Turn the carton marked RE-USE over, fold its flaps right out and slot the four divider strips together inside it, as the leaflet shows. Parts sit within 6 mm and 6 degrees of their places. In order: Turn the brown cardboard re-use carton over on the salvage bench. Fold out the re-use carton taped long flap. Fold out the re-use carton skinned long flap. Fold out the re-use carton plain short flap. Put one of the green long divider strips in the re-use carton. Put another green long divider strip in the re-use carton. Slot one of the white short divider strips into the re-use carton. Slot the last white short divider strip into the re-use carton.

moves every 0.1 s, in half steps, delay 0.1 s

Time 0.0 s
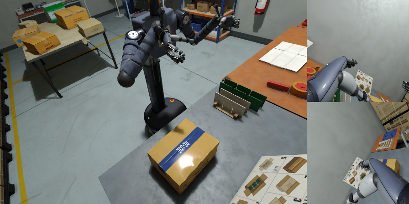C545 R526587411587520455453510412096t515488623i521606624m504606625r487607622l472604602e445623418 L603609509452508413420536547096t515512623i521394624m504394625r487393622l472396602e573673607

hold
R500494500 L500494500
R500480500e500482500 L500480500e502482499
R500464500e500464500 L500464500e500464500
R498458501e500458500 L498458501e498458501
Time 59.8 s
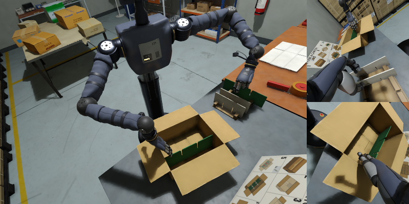C545 R470684340453584474582553523030t556604575i526643597m505653602r483645598l460623585e402624374 L609676430500600497569502573034t515478624i524429626m507428625r490460566l478460559e607596516

L556526551504514500500
L552528549504512500500
L549526546502512499500
L538520536502508499500
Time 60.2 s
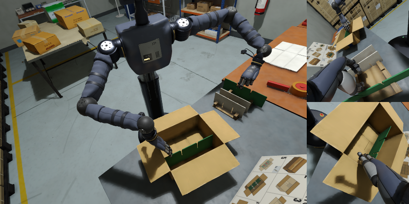C545 R470684340453584474582553523030t556604575i526643597m505653602r483645598l460623585e402624374 L622681442500600499576501565034t515478624i524429626m507428625r490460566l478460559e607597515

L527514524502506499500
L513506511
hold
hold
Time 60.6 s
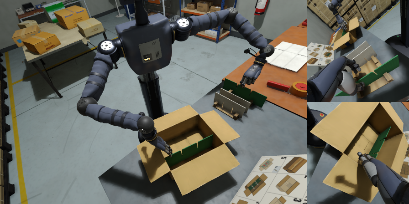C545 R470684340453584474582553523030t556604575i526643597m505653602r483645598l460623585e402624374 L627684447500600499579500562034t515478624i524429626m507428625r490460566l478460559e608598514

hold
L500522500t500499500i500502500m500502500
L500542500t500496500i500505500m500505500
L500542500i500505500m500505500
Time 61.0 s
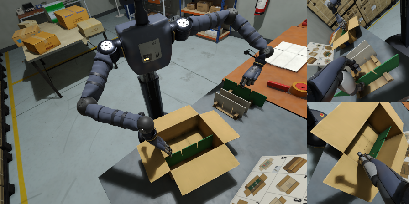C545 R470684340453584474582553523030t556604575i526643597m505653602r483645598l460623585e402624374 L626687447500600500579500561033t515477624i524429626m507429625r490460566l478460559e608598513

L502530499502500499500t500496500i500506500m500506500
L498516501t500497500i500506500m500506500
L498506501t500497500i500506500m500506500
Lt500497500i500506500m500506500
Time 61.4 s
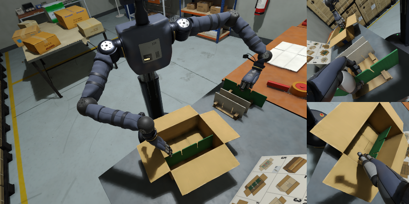C545 R470685340453584474582553523030t556604575i526643597m505653602r483645598l460623585e402624374 L627693447500600501579499562021t515473624i524437626m507437626r490460566l478460559e609600510

Lt499496500i500506500m500506500
Li500506500m500506500
Lt500496500i500506499m500506499
L500500500t500496500i500506499m500506499
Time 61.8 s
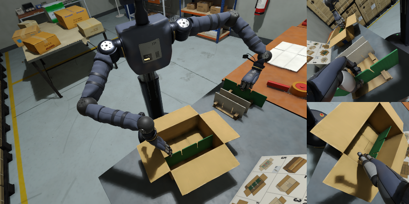C545 R470684340453584474582553523030t556604575i526643597m505653602r483645598l460623585e402624374 L627693446500600501579499562010t515469624i524444626m507444626r490460566l478460559e609601510

Lt500496500i500505500m500505500
Lt500496500
L500498500t500496500
L500486500t500497499i499502499m499502499
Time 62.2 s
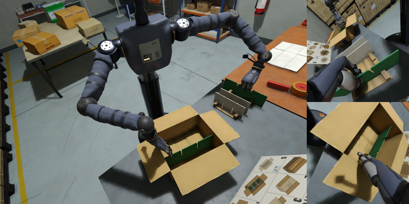C545 R470684340453584474582553523030t556604575i526643597m505653602r483645598l460623585e402624374 L627693446500600501579499562001t515465624i524449626m507449626r490460566l478460559e609601510

L500472500t501491497i498505498m499505497r500500498l501500499
L500450500t502485494i498508496m499508495r500500497l501500497
L498432501t502483494
L498416501i498508497m499508496r500500497
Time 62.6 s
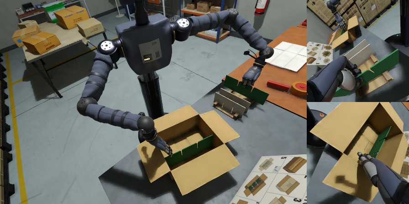C545 R470685340453584474582553523030t556604575i526643597m505653602r483645598l460623585e402624374 L627684446501600500579499562000t515463624i524450625m506450625r490460564l479460558e608598513

Re502500499 L496406497r500500497l500500498e487488535
L481410486500498500500l500500498
L461424471498494501500r500500497l500500498
L441442460499492503500r500500497l500499498
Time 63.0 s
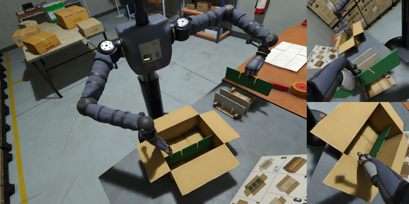C545 R470684340453584474582553523030t556604575i526643597m505653602r483645598l460623585e402624374 L624665444501600500578499563000t515463624i524450625m506450625r491460560l479460555e606595520

L427456447501488502500
L418474440500484500500r499499498l500499498
L416488439498478501500
L414498440497474502500
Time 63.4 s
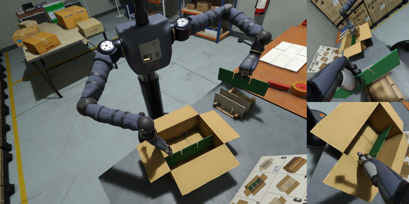C545 R470684340453584474582553523030t556604575i526643597m505653602r483645598l460623585e402624374 L609657434501600500572499569000t515463624i523450625m506450625r490460558l479459553e605594521

L413500439497474502500t501485495r500499499l500499498
L413500439497474502500
L413500439498474501500
L413500439498474501500r500498499
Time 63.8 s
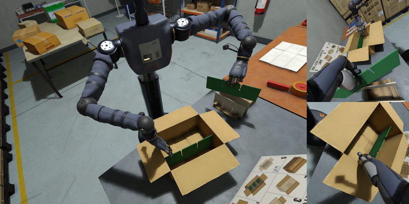C545 R470684340453584474582553523030t556604575i526643597m505653602r483645598l460623585e402624374 L588657419500600499555501583000t515463624i523450625m506450625r490459557l478458551e607595517

L413502439497472502500
L413502439497472502500
L411500440497472499500e516522411
L413500439497472499500
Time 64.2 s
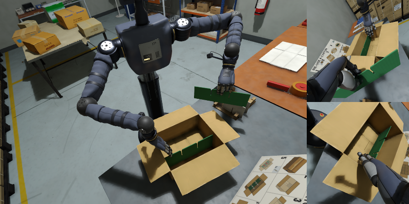C545 R470684340453584474582553523030t556604575i526643597m505653602r483645598l460623585e402624374 L568657405500600497537503593000t515463624i523450625m506450625r490457556l478458550e611600503

L415500438497472502500
L413502439497472502500
L413500439498472501500
L413500439498474501500
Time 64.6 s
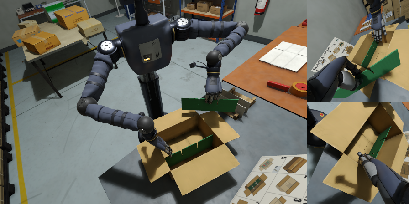C545 R470684340453584474582553523030t556604575i526643597m505653602r483645598l460623585e402624374 L551657393500600496520504598000t515463624i523450625m506450625r490457556l478458550e611607479

L413500439497474499500e454530368
L413500439497472499500e441524370
L413500439497472499500e429522377
L413500439498474501500e419520387
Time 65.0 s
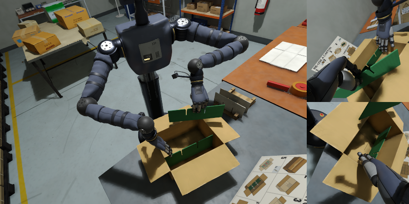C545 R470685340453584474582553523030t556604575i526643597m505653602r483645598l460623585e402624374 L529658378501600495497506600000t515463624i523450625m506450625r490457556l478458550e601614449

L415500442498476501500e415516401
L432500456497480499500e427512426
L453500469497486499500e446506452
L477500483498492501500
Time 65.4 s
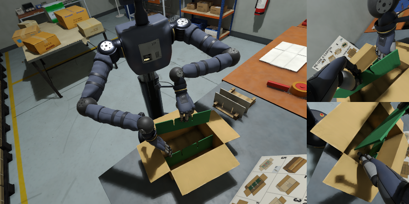C545 R470685339453584474582553523030t556604575i526643597m505653602r483645598l460623585e402624374 L513658366502600493480507598000t515463624i523450625m506450625r490457556l478458550e583617428

hold
L501500502
hold
L500502500
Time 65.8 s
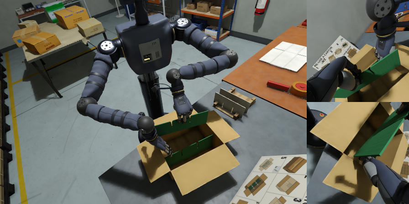C545 R470684340453584474582553523030t556604575i526643597m505653602r483645598l460623585e402624374 L511658365501600493477507597000t515463624i523450625m506450625r490457556l478458550e579618425

L500512500500504500500
L503526501501506502500
L504544503499504503500
L503562501t500484495
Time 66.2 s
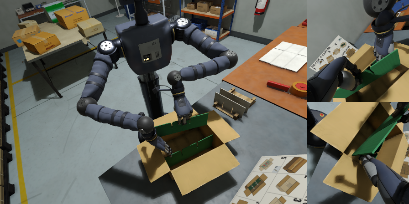C545 R470685340453584474582553523030t556604575i526643597m505653602r483645598l460623585e402624374 L511661365501600493480507598000t515463624i523450625m506450625r490457556l478458550e580619426

L500578500
L500588500500498500500e492538511
L500588500e490536510
L500580500500496500500e487536510
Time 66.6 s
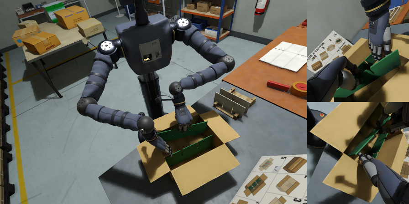C545 R470685340453584474582553523030t556604575i526643597m505653602r483645598l460623585e402625374 L511680365500600493480507598000t514463624i523450625m506450625r490457556l478458550e579627429

L503560496503494501500
L504538491503492501500
L507518487505486502500
L507506484506482503500
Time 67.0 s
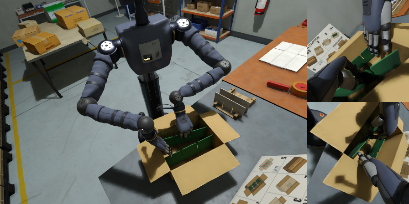C545 R470684340453584474582553523030t556604575i526643597m505653602r483645598l460623585e402624374 L512692364500600495474505597000t514463624i523450625m506450625r490457556l478458550e576634430

L506502485506482503500
L505502488507486501500
L504502491505492502500
L503504494
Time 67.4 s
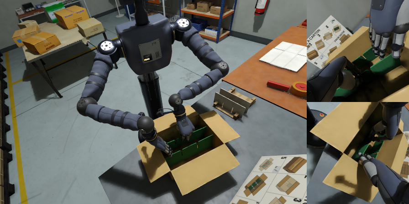C545 R470684340453584474582553523030t556604575i526643597m505653602r483645598l460623585e402625374 L513692361499600501463499593000t514463624i523450625m506450625r490457556l478458550e573635428

L503506498503500501500
L500506500
hold
hold
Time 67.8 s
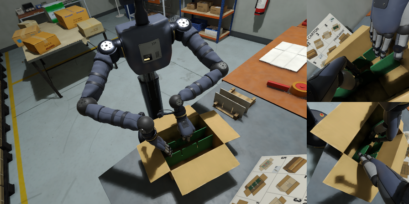C545 R470684340453584474582553523030t556604575i526643597m505653602r483645598l460623585e402624374 L513693360498600502463497593000t514463624i523450625m506450625r490457556l478458550e572635428

L500500500
hold
hold
hold
L500500500
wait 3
Lt501485494
Lt500493498i499504499m500504498
Lt500501500i500499500m500499500
Lt500502500i500498500m500498500
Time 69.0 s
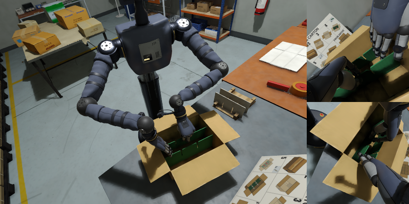C545 R470684340453584474582553523030t556604575i526643597m505653602r483645598l460623585e402625374 L514693360498600502463497593000t514463624i524450626m506450625r490457556l478458550e572635428

Lt500503500i500496500m500497500
Lt500503500i500497500m500496500
Lt500507500i501484500m500489500r500502502l500501502
Lt501516499i502474498m500482500r500501504l500501503
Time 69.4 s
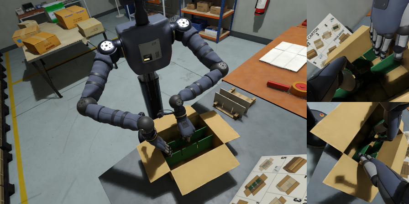C545 R470684340453584474582553523030t556604575i526643597m505653602r483645598l460623585e402625374 L513693360498600502463497593004t514468625i523451625m506446625r490457556l478458550e572635428

Lt501512499i500480499r500503505l501502506
Lt501505500i500489499r500501506l500501503
hold
Lr500500504l500500502
